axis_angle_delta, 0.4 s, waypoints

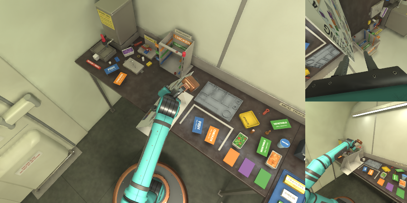R 525 88 1195, 72 27 -64, 13 85 50, 45. Base. Camera 58 -113 2041, 39 27 -88, 47 -88 -6

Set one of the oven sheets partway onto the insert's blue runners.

position: 0.0 0.3 0.0; rotation: 0.44 0.15 0.89 0.2
base: -1.3 9.9 0.1
